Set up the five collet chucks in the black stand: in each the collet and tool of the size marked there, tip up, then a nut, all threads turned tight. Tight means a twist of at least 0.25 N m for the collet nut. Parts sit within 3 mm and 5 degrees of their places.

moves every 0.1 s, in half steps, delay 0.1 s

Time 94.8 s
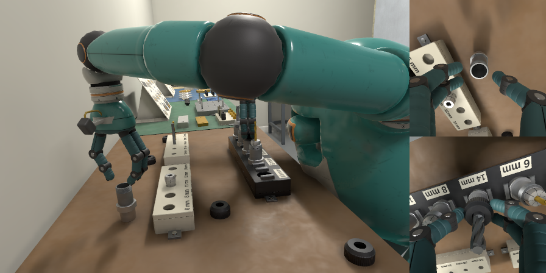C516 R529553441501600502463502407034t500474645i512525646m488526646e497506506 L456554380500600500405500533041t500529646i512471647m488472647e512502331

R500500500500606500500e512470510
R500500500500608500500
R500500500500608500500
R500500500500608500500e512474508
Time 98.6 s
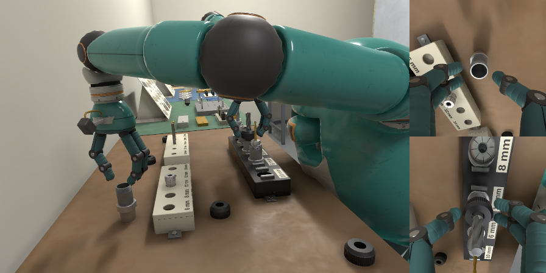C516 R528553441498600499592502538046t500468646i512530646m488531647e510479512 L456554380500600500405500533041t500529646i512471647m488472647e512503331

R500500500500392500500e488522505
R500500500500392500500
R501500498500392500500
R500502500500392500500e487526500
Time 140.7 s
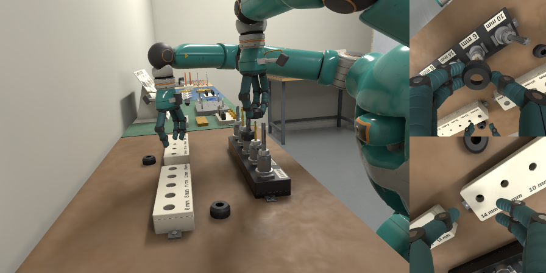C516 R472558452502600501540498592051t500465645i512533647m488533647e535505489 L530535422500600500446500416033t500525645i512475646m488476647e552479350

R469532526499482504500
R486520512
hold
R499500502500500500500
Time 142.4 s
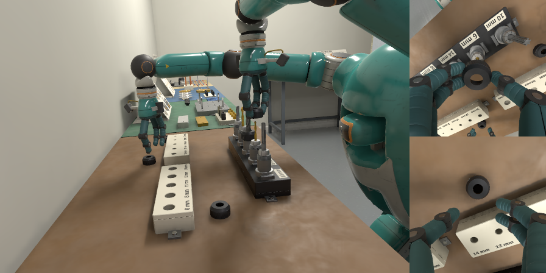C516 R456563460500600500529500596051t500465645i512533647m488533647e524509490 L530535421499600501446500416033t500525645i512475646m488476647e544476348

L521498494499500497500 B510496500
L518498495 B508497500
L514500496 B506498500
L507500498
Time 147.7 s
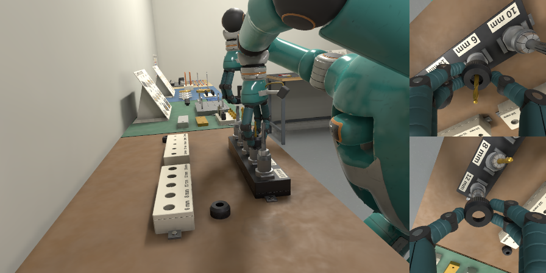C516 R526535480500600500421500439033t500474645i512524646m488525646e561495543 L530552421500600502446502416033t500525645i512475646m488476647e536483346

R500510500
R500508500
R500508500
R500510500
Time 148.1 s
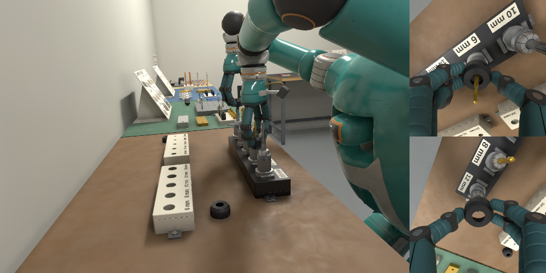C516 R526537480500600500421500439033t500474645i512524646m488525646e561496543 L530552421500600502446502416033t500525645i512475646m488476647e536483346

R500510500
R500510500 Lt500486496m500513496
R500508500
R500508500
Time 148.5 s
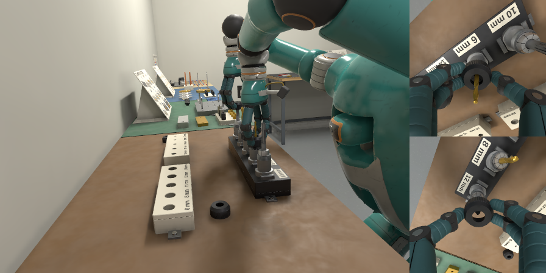C516 R526539480500600500421500439033t500474645i512524646m488525646e561496543 L530552421500600502446502416033t500525645i512475646m488476646e536483346

R500510500
R500510500
R500508500
hold
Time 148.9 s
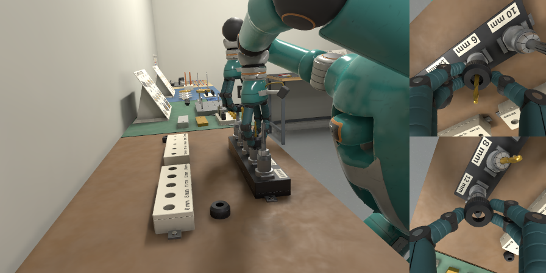C516 R526542480500600500421500439033t500474645i512524646m488525646e562497543 L530552421500600502445502416033t500525645i512475646m488476646e536483346

hold
hold
R500510500 L500502500500546500500
R500522500500498500500 L500504500501592498500
R498532499 L500504500501606498500
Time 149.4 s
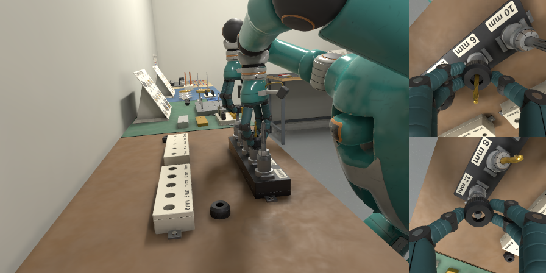C516 R526543480500600500421500439033t500474645i512524646m488525646e562497544 L530552421500600502427502431033t500525645i512475646m488476646e535486346

R498538499 L500502500500608500500
R500532500 L502502501500610500500
R500522500 L502504501501608498500e492520506
R500514500 L502504501501608498500
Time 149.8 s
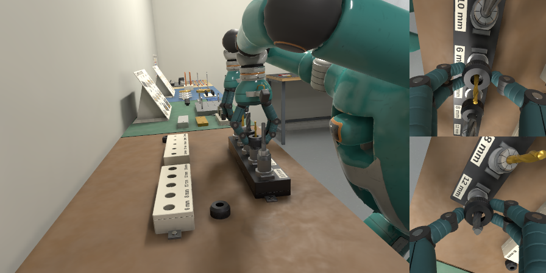C516 R526551480500600500421500438033t500474645i512524646m488525646e562499544 L530553422502600502400502506033t500525645i512475646m488476646e533492346

R500512500500508500500 L502502501500608500500
R500506500500546500500 L502502501498610499500
R498504499500588500500 L502504501499610497500
R498504499500606500500e501494498 L502504501501608498500
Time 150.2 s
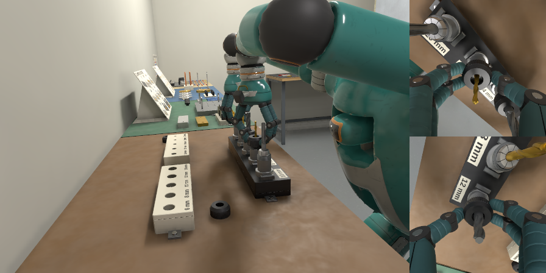C516 R526552480500600500413500451033t500474645i512523646m488524646e562499544 L530553422502600500429502570033t500525645i512475646m488476646e531495347

R499504497500610500500 L502502501501608498500
R498504499500610500500 L502502501500608500500
R498504499500610500500 L502504501500610500500
R498504499500610500500 L502502501499610497500e496514507
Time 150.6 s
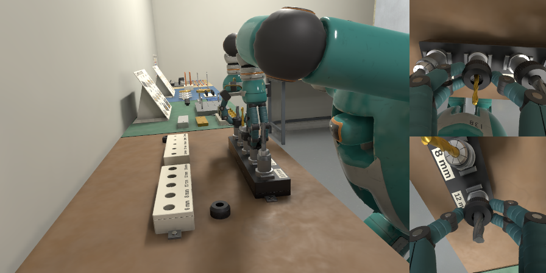C516 R526552480500600500408500539033t500474645i512523646m488524646e562499544 L530553422501600498513501599033t500525645i512475646m488476646e530502348

R498504499500610500500 L500502500499608497500
R498502499500610500500e501494498 L501502498501608498500
R498504499500610500500 L501502498500608500500
R498504499498610499500 L501502498500608500500
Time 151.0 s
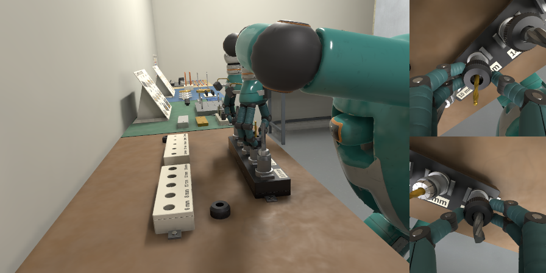C516 R525552480500600500466499594033t500474645i512523646m488524646e562498544 L531553422500600498581501558033t500525645i512475646m488476646e529505349

R498504499498610499500 L501502498500610500500
R500504500500610500500 L501502498500610500500e499510497
R500504500500610500500 L501502498499608497500e503486497
R499504497500612500500 L500502500499608497500
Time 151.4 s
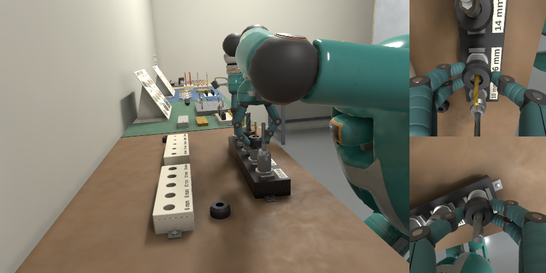C516 R525553480500600500547500588033t500474645i512524646m488524646e563498544 L531553421498600499598502480033t500525645i512475646m488476646e529506348

R499504497500610500500 L500504500501608498500e500506494
R500502500498610499500 L499502497503608499500
R500504500498610499500 L498504499500602500500t500489497i500508498m500509497
R501504498500610500500 L500504500500566500500t500496499i500503499m500503499
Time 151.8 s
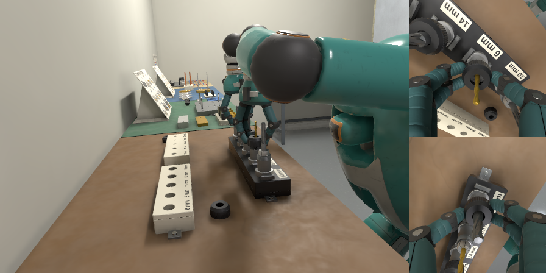C516 R525553480500600500597500525033t500474645i512524646m488525646e563498544 L530553421498600501552502415033t500525645i512475646m488476646e529508347

R501502498500610500500e499494496 L500502500500528500500t500501500i500499500m500499500
R501504498500610500500 Lt500502500i500498500m500498500
R501504498500610500500 L500502500t500503500i500497500m500497500
R501504498500610500500 Lt500504500i500496500m500496500
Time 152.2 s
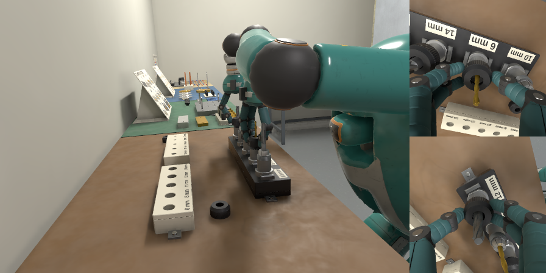C516 R525553480500600500589500454033t500474645i512524646m488524646e563497544 L530553421498600501533502406036t500527645i512474646m488474646e528509347

R499504497500610500500
R499504497500610500500e501494498 Lm500497500
R499504497500602500500t500511497i500492498m500492498 Lt500501500
R499504497500570500500t500504499i500497499m500497499 Lt500501500i500499500
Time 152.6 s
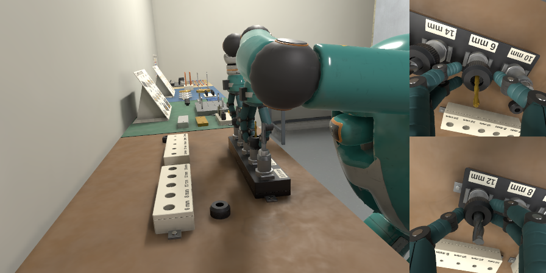C516 R526553480500600500518500402033t500474645i512524646m488524646e563496544 L531553421498600501533502406044t500531645i512470646m488470646e528509347

R498504499500530500500t500499500i500501500m500501500
Rt500499500i500503500m500503500
R498502499500502500500t500498500i500504500m500504500
Rt500497500i500504500m500504500
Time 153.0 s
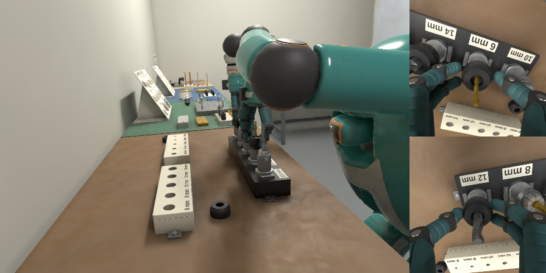C516 R525553480500600500496500400038t500472645i512526646m488526646e563496544 L530553421498600501533502406045t500532645i512469646m488469646e528509347

hold
R500500500500492500500 L500500500500492500500
R502500501500454500500i500502500m500501500 L500500500500454500500
R503500499500414500500t500499500 L500500500500414500500
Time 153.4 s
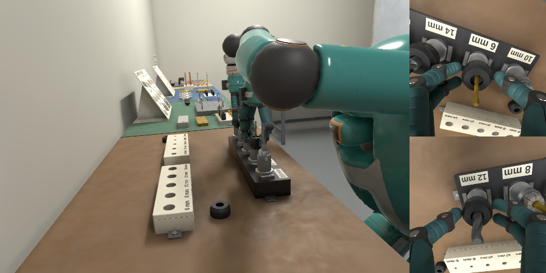C516 R525553480500600500498500400043t500469645i512529646m488529646e563496544 L530553421498600501536502407045t500532645i512469646m488469646e528509347

R503500499500396500500i500502501m500501501 L502500501500396500500e504478501
R500500500500390500500m500501501 L502500501500390500500
R500500500500388500500 L500500500500390500500
R502502501500390500500 L499502502500392500500
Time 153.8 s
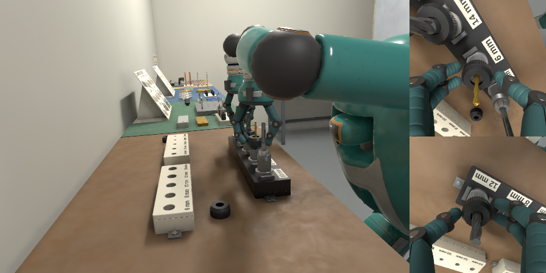C516 R526553480500600500565500424046t500468645i512531647m488530647e563497544 L531553421498600500589502455045t500532645i512469646m488469646e529505348

R502500501500392500500 L499500502499390502500
R502498501500392500500e504496501 L500500500499390502500e506476502
R500500500500392500500 L500500500500392500500
R500500500499392502500 L500498500500392500500
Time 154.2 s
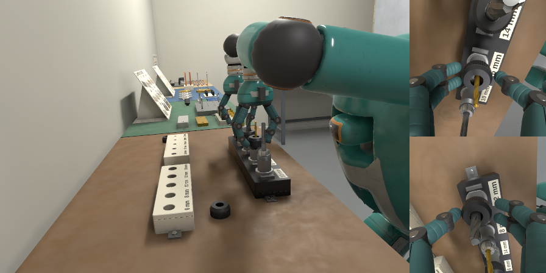C516 R526553480500600500600500508046t500468645i512531647m488531647e563497544 L531553422499600498589502545045t500532645i512469646m488469646e530500348

R499500502500390500500 L500500500500392500500
R499498502500390500500 L497500501499390502500
R500500500500392500500 L497500501500390500500e505478497
R500500500499392502500 L500500500500392500500
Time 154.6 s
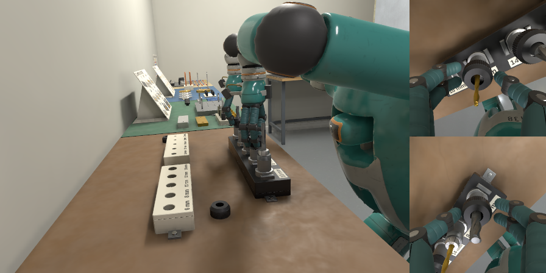C516 R526553480500600500561500579046t500468645i512531647m488531647e563498544 L530553422501600498527502596045t500532645i512469646m488469646e531497348

R500500500500390500500 L500500500499390502500
R500500500500390500500e503498499 L501500498500390500500e508474496
R500500500500392500500 L498498499500392500500
R502498501499390502500 L499500497500390500500
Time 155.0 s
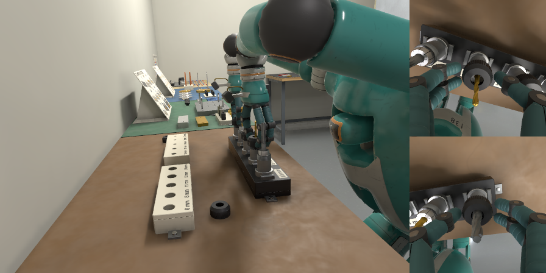C516 R526553480500600499483501598046t500468645i512531647m488531647e563498544 L530553422502600500447501585045t500532645i512469646m488469646e533491347

R500498500500390500500 L498500499499390502500
R500500500500390500500 L500500500498390499500
R500500500500390500500 L501500498500390500500e513470500
R500500500500390500500 L499498497499390502500
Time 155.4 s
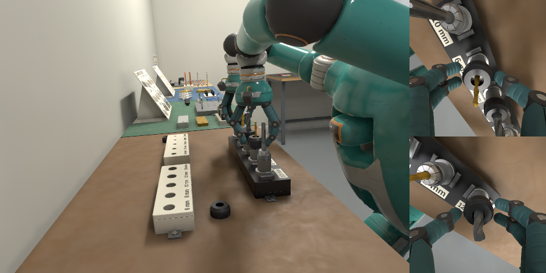C516 R526553480500600499421500562046t500468645i512531647m488531647e563499545 L530553422502600501404502527045t500532645i512469646m488469646e534488347

R500500500500390500500 L501498498500392500500
R500502500500392500500t500504501i500495500m500496500 L501502498500392500500t500496500i500503500m500504500
R500500500500392500500m500495500e502498501 L500500500500390500500t500495500i500504500
R499498502500398500500t500505500i500494500m500495500 L502500501500398500500t500495500i500504500m500505500e518466508
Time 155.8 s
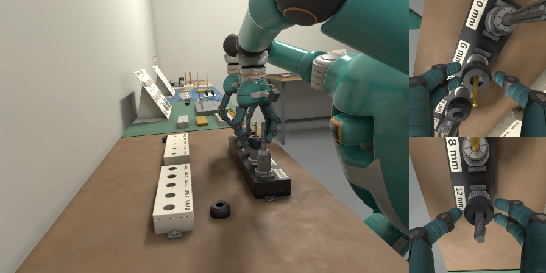C516 R526553480500600500401500483044t500469645i512530647m488530647e563499545 L530553421501600502415502447044t500531645i512470646m488470646e537481347

R500498500500436500500t500506500i500495500m500495500 L501500498500438500500t500495500i500504500m500504500
R502500501500478500500t500506500i500494500m500499500 L500498500500480500500t500498500i500504500m500504500
Rt500504499i500497499m500497499 L500500500500496500500t500497499i500501500m500502500
Rt500509497i500492498m500492498 Lt500491497i500505498m500506498
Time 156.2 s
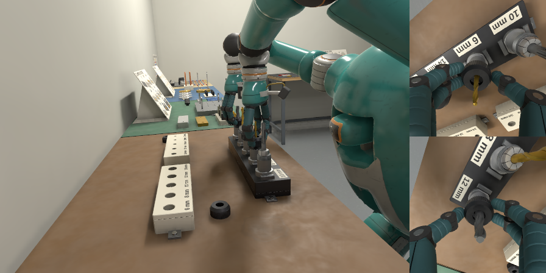C516 R526552480500600500421500438036t500474646i512526647m488527647e563499545 L530553421500600503450502413036t500527646i512474646m488474647e540477348

Rt500514495i500488496m500487496 Lt500485495i500510497m500510497
Rt500513496i500489497m500488497 Lt500485495i500511497m500511497
Rt500514495i500488496m500487496 Lt500485495m500511497
R500500500t500512496i500490497m500489497
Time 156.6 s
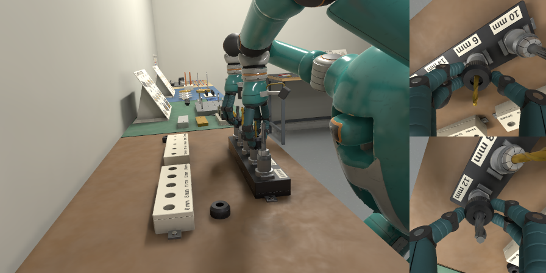C516 R526552480500600500421500439034t500475646i512525647m488526647e563499545 L530553421500600503450502413034t500526645i512474646m488475646e540477348

R500500500500524500500t500509497i500491498m500491498 L500500500500524500500
R500500500500568500500 L500500500500568500500
R501500498500600500500t500510497i500492498 L499500502498598499500
R501500498500608500500 L499500502499606497500
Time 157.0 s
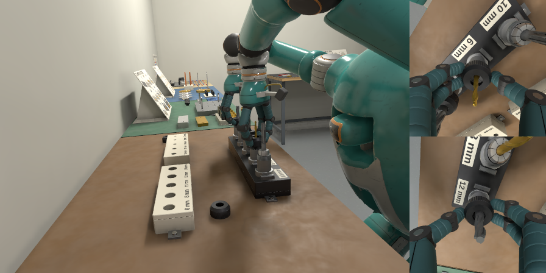C516 R526553480500600500402500479034t500475645i512525647m488526646e563499545 L530553421501600502418502443034t500525645i512474646m488475646e538481347

R500500500500608500500 L500500500501610498500
R500500500500608500500 L502500501501608498500
R500500500500610500500e503494499 L502500501500608500500e489522503
R500500500500608500500 L502500501500608500500
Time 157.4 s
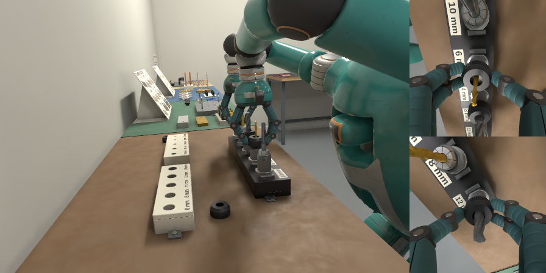C516 R526553480500600500418500557034t500474645i512525647m488525646e563498544 L530553421502600501402502521033t500525645i512475646m488475646e534487347

R500500500500610500500t500511497i500491498 L502500501501610498500
R500500500500610500500t500513496i500490497m500490497 L502500501499610497500
R500500500500610500500t500514495i500489497m500489497 L502500501500608500500e492520506
R500500500500610500500t500515495m500488497 L503500499500608500500
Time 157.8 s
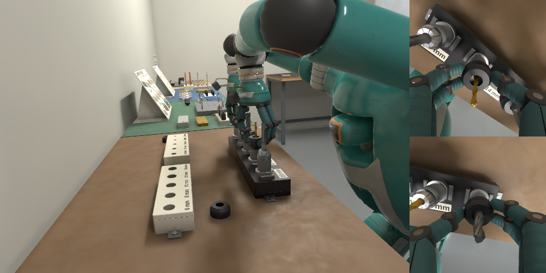C516 R526553480500600500487500599034t500475645i512525646m488525646e563498544 L530553422502600499450502586033t500525645i512475646m488475646e532493348

R500500500500608500500 L503500499499608497500
R500500500500608500500i500489497 L503500499499608497500
R499500502500610500500t500513495i500490497m500490497 L503500499500608500500e495514503
R501500503500608500500t500515495i500489497m500489497e504494499 L503500499500608500500
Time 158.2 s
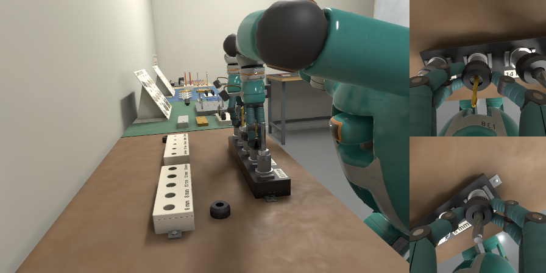C516 R526553480499600500565500576034t500474645i512524646m488525646e563498544 L530553422501600498529502596033t500525645i512475646m488475646e531497349

R502500501500608500500t500510497i500493498m500492498 L503498497498608499500
R500500500500608500500t500512496i500492498m500492498 L501500496499608497500
R500500500500610500500t500511497i500493498m500493498 L501500498501608498500
R502500501500610500500 L501500498500608500500
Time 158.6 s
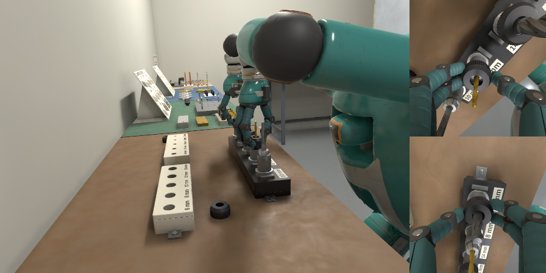C516 R526553480499600500599501515034t500474645i512524646m488525646e563497544 L531553422499600497585502553033t500525645i512475646m488475646e530500349

R502500501500608500500e503492499 L501500498500608500500e497512497
R502500501500608500500 L501500498499608497500
R502500501500608500500t500513496i500492498m500491498 L499500497499606497500
R502500501498608499500t500514496i500491498m500490498 L499500497500608500500
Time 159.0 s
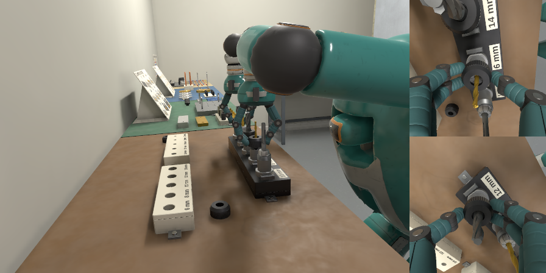C516 R526553480499600501571501429034t500474645i512524646m488525646e563497544 L531553421498600499593502464033t500525645i512475646m488475646e529505348

R502500501498610499500t500516495i500490497m500489497 L499500497500608500500
R502500501500610500500 L499500497501606498500
R502500501500586500500t500508498i500495499m500494499 L500500500501586498500t500493498i500505499m500506499
R500500500500544500500t500499500i500499500m500499500 L500500500500546500500t500501500i500501500m500501500e500500500
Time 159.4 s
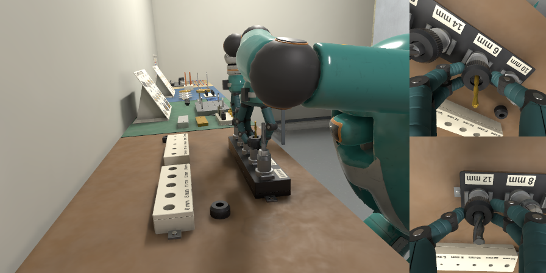C516 R526553480500600500502500400034t500474645i512524646m488525646e564497544 L531553421498600501543502410034t500526645i512475646m488475646e528510347

R500500500500516500500t500498500i500501500m500501500 L500498500500516500500t500502500i500499500m500499500
Rt500497500i500503500m500503500 Lt500502500i500497500m500497500
Rt500496500i500504500m500504500 L500500500t500503500i500496500m500496500
Ri500504500 Li500497500
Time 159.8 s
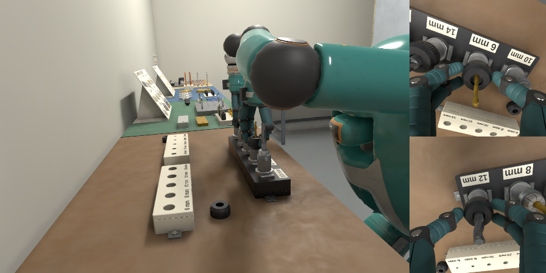C516 R526553480500600500495500400040t500471645i512527647m488528647e563497544 L530553421498600502537502407040t500529645i512472646m488472646e528509347

Lt500502500
R500500500500476500500i500502500e503492499 L500500500500476500500t500502500m500498500
R500500500500432500500t500499500m500501500 L502500501499432502500
R500498500498400499500 L502500501499400502500
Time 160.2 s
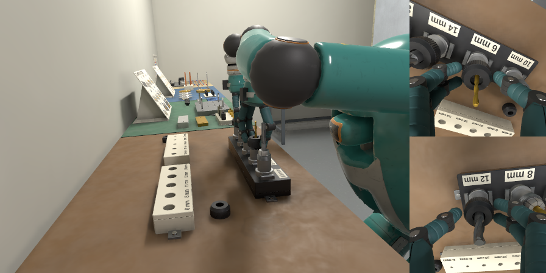C516 R526553480500600500510500400045t500469645i512530647m488530647e564496544 L530553421497600501550502413044t500531645i512470646m488470646e529509347

R500500500498390499500 L501500503500392500500
R498500499500390500500 L499500502500390500500
R498500499500390500500 L499500502499390502500e503480503
R501500498500392500500 L499500502499390502500
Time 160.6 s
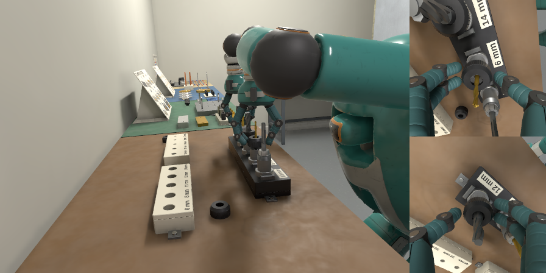C516 R526553480500600500580500440046t500468645i512530647m488531647e564497544 L531553421498600499597502478045t500531645i512470646m488469646e529506348

R501500498499392502500 L499500502499390502500i500499500
R500502500499390502500 L500500500499392502500e504478499
R500500500500390500500e502498501 L500500500499392502500
R502500501500390500500 L497500501501390503500
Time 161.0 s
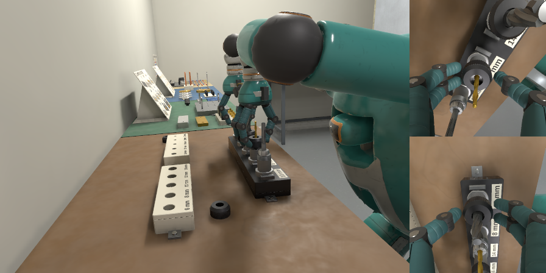C516 R526553480500600499596500528046t500468645i512530647m488531647e563497544 L531553422499600496576503565045t500531645i512469646m488469646e530500349

R500498500500390500500 L497498501501390503500
R500500500500390500500 L498500499500390500500
R500500500498390499500 L498500499500390500500
R500500500498390499500e500498500 L498500499499390502500e510476495
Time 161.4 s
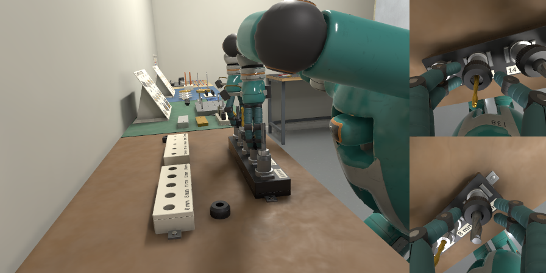C516 R526553480501600499543500590046t500468645i512530647m488531647e563498544 L530553422502600497503503600045t500531645i512469646m488469646e531496349

R501500498500390500500 L500500500499390502500
R501500498499392502500 L500500500499392502500
R502502501498392499500 L499500497499392502500
R501500503498390499500 L499498497499390502500
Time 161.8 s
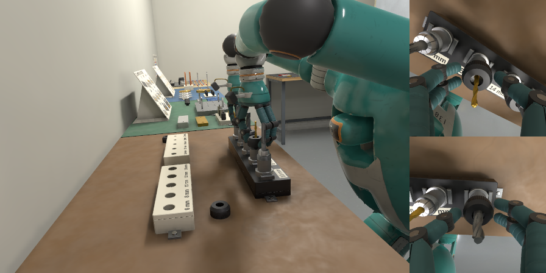C516 R526553480501600500463501593046t500468645i512530647m488531647e563498544 L530553422502600499428503569045t500531645i512469646m488469646e533491348

R500498500499390502500e500498500 L501500498499390502500e513472493
R500500500499390502500 L500500500501390503500
R500500500500390500500 L500500500501390503500
R500500500500392500500 L501500498500392500500
